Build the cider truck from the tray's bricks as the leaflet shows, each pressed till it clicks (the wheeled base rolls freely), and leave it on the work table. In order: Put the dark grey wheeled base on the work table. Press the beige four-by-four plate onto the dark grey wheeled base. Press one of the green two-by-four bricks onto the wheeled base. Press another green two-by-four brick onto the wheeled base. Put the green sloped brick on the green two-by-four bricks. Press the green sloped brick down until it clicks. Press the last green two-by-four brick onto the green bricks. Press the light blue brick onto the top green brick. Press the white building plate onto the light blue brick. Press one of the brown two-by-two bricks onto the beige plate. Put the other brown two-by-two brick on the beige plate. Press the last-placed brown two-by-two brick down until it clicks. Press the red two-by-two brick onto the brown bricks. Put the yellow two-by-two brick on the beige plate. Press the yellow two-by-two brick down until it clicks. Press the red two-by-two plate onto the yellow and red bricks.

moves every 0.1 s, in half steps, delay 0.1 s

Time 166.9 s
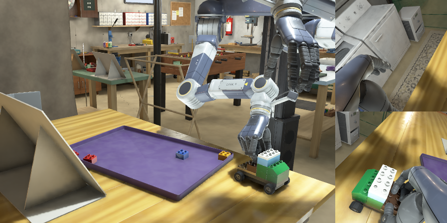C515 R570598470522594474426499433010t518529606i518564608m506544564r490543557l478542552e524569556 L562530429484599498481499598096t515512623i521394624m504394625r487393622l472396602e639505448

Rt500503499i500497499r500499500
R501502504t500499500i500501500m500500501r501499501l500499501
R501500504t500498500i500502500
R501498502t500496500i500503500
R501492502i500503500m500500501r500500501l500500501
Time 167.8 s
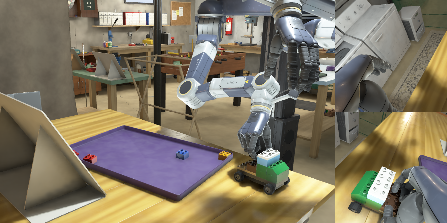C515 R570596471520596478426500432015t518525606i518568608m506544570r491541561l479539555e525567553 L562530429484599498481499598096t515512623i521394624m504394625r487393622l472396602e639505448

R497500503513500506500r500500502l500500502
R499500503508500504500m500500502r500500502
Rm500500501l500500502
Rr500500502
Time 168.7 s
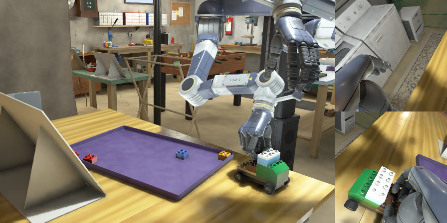C515 R569595471516598486426502433011t517529607i518565608m506544574r490540566l479539559e526564550 L562530429484599498481499598096t515512623i521394624m504394625r487393622l472396602e639505448

Rt500502500i500495500
Ri501495500
Rt500502500i501495500
Rt500503500i501495500
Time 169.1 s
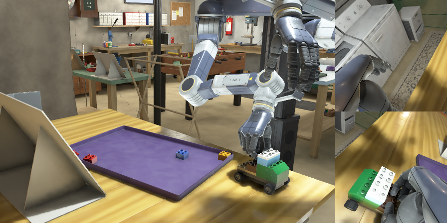C515 R569595471516598486426502433005t518531607i518559608m506544574r490540566l479539559e526564550 L562530429484599498481499598096t515512623i521394624m504394625r487393622l472396602e639505448

Rt500504500i500495500
Rt500504500i500495500
Rt500503500i500495500
Rt500503500
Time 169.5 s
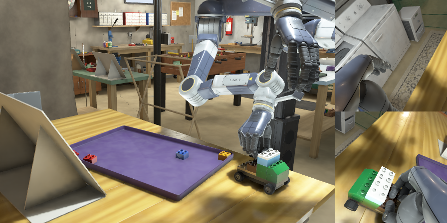C515 R569595471516598486426502433000t518536607i519553608m506544574r490540566l479539559e526564550 L562530429484599498481499598096t515512623i521394624m504394625r487393622l472396602e639505448

Rt500503500
R501504504t500504499
R501508504t500505499
R499516504t500503499i500499499
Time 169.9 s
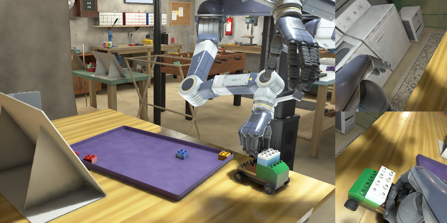C515 R569596471516598486426502433000t518539607i519551609m506544574r490540566l479539559e526565550 L562530429484599498481499598096t515512623i521394624m504394625r487393622l472396602e639505448

R499522504t500502499i501497498m500500499r500500499l500501499
R501524504m500500497r500500497l500500498e497498499
R502528506t501506496i501494497l500500498
R502524506t501512493i502489494m500500497r500500497l500500497
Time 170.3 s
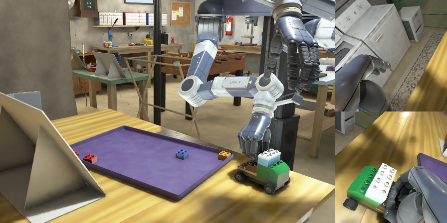C515 R569598471516598485426501433000t518539606i520550606m507544571r490540564l479539558e525565551 L562530429484599498481499598096t515512623i521394624m504394625r487393622l472396602e639505448

Rt502517490i503486491m500500497r500500497
R502512506m500500497r500500497l501501498
R502500506t502516491m500500497r500500497l501501498
R502496506m500500497r500500497l501501498
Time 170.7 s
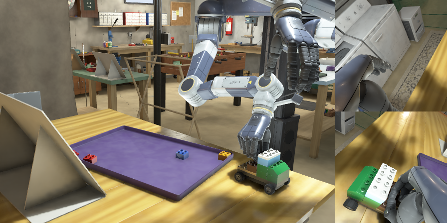C515 R569598471516598486426502433000t518541606i519550607m507544568r490540560l479540555e525565551 L562530429484599498481499598096t515512623i521394624m504394625r487393622l472396602e639505448

Rm500500497l500500498
Rt502516490m500500497r500501498l500500498
Rm500500497r500501498l500501498
Rt502514491i503487491l500500498
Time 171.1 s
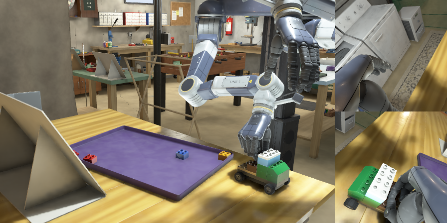C515 R569598471516598486426502433000t518541606i519550607m507544564r490541558l479540552e525565551 L562530429484599498481499598096t515512623i521394624m504394625r487393622l472396602e639505448

R501500502t501510493i502492493m499500500l500500499
Rt500498497i500504498m500500505r500499502l501498502
Rt500489500i499515500m500500509r500499505l500499505
Rt500487500i498517502r500499505l500499505
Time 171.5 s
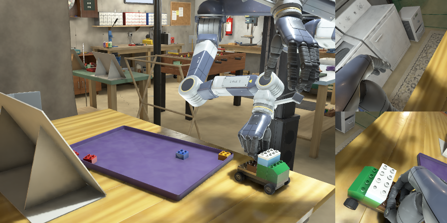C515 R569597471516598486426502433000t518538604i519555606m507543568r491540559l479539554e525565551 L562530429484599498481499598096t515512623i521394624m504394625r487393622l472396602e639505448

Rt499488502
Rm500500503r500500502
Rr500500502l500500502
hold
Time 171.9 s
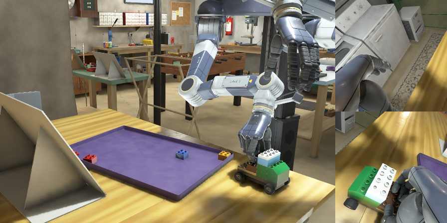C515 R569597471516598486426502433014t517526606i518568608m507543574r491540563l478539557e525565551 L562530429484599498481499598096t515512623i521394624m504394625r487393622l472396602e639505448

Ri500499500r500500502
R501498502r500500502l501500502
R501486502
R501470504t501501501
R495466504
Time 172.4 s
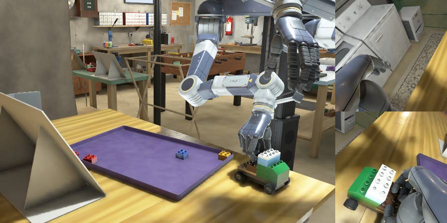C515 R569595471516598486426502433014t517526606i518567608m507544574r491540565l479539560e525564550 L562530429484599498481499598096t515512623i521394624m504394625r487393622l472396602e639505448

R485472507500502500500
R463484510500508500500
R439498513498514501500
R422506519497520499500e465510528
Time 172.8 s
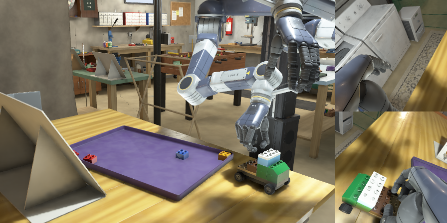C515 R563590472515598485423502436013t518527607i518567608m507544574r491540566l479539560e522565552 L562530429484599498481499598096t515512623i521394624m504394625r487393622l472396602e639505448

R408508521497522499500e460512534
R402508521497524499500e463514537
R402508521496524501500e470512537
R402506521496524501500e472510536
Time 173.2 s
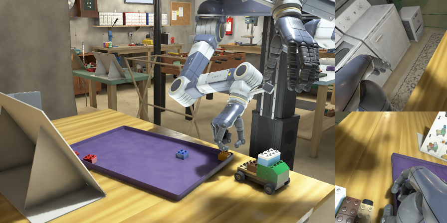C515 R542591476513597480414502450013t518527607i518567608m507544574r491540566l479539560e514568561 L562530429484599498481499598096t515512623i521394624m504394625r487393622l472396602e639505448

R404508520497524499500
R402508521498524501500
R402508521496524501500
R402506521496524501500
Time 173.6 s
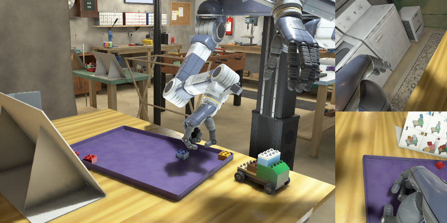C515 R520592480509597476406501466013t518527607i518567608m507544574r491540566l479539560e509571570 L562530429484599498481499598096t515512623i521394624m504394625r487393622l472396602e639505448

R402506521496524501500
R402508521496524501500e477496520
R402508521498524501500
R403506518498522501500
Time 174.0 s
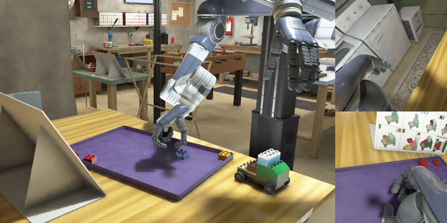C515 R498594484505596472401500484013t518527607i518567608m507544574r491540566l479539560e505572576 L562530429484599498481499598096t515512623i521394624m504394625r487393622l472396602e639505449

R404506520496524501500
R402506521496524501500
R402506521496524501500
R402506521496524501500e475482502
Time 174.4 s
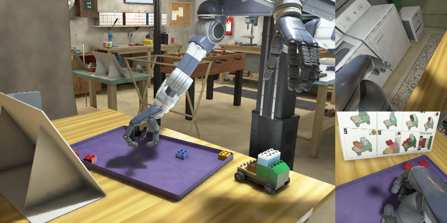C515 R476595487499595470400500502013t518527607i518567608m507544574r491540566l479539560e503571578 L562530429484599498481499598096t515512623i521394624m504394625r487393622l472396602e639505449

R404508520497524503500
R404506520497524503500
R405506520497522503500
R413506517497520503500
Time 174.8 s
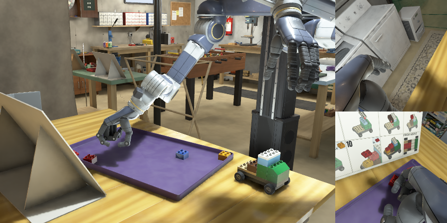C515 R454596491493595469402499520013t518527607i518567608m507544574r491540566l479539560e498567578 L562530429484599498481499598096t515512623i521394624m504394625r487393622l472396602e639505449

R428508517496518501500
R447512513498514501500
R467520508499510503500
R485518505
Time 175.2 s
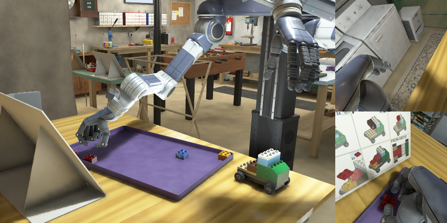C515 R439598494488594468405499532013t518527607i518567608m507544574r491540566l479539560e496564576 L562530429484599498481499598096t515512623i521394624m504394625r487393622l472396602e639505449

hold
R503502503500500500500
hold
R501502504
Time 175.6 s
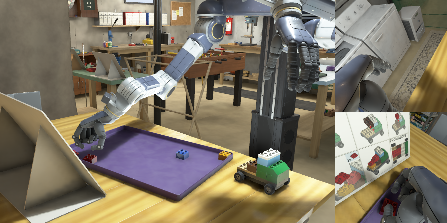C515 R438600494487594468406498533013t518527607i518567608m507544574r491540566l479539560e496564576 L562530429484599498481499598096t515512623i521394624m504394625r487393622l472396602e639505449

hold
R499504503
R501514502
R500524500500498500500
R501528502
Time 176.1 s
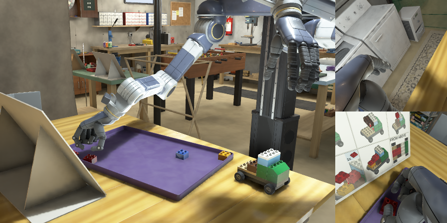C515 R438602494487594469406498533013t518527607i518567608m507544574r491540566l479539560e497565576 L562530429484599498481499598096t515512623i521394624m504394625r487393622l472396602e639505449

R501526502
R501522502e496496501
R499516503
hold
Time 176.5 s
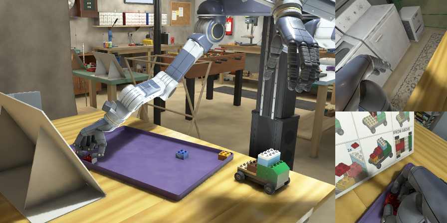C515 R438607493488594468405498532013t518527607i518567608m507544574r491540566l479539560e497565576 L562530429484599498481499598096t515512623i521394624m504394625r487393622l472396602e639505449

R501506504t499500500
hold
hold
Rt499504500
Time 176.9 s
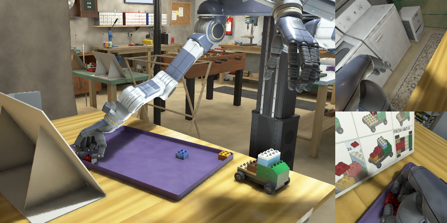C515 R438607493488594468405498532013t518528606i518567608m507544574r491540566l479539560e497565576 L562530429484599498481499598096t515512623i521394624m504394625r487393622l472396602e639505449

Rt499502500i500498499
Rt500503499i501495498m500500498r499501498l500500498
Rt500503499m500500497r500500497l500500497
R499500504i500497499m500500497
R499486504m500500497r500500497l500500497
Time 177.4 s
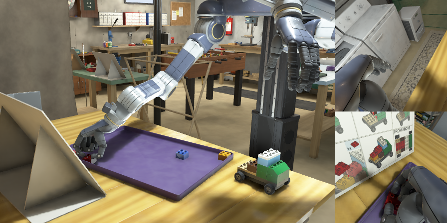C515 R438607493488594468405498532011t518529606i518565607m507544572r490540563l479539558e497565576 L562530429484599498481499598096t515512623i521394624m504394625r487393622l472396602e639505449

R503472501t500504499i500497499m500500497
R509466501498498501500t500503499m500500497r500500497l501501498
R523470499498494501500i500498500m500500497r500501498l500501498
R542480495500490500500
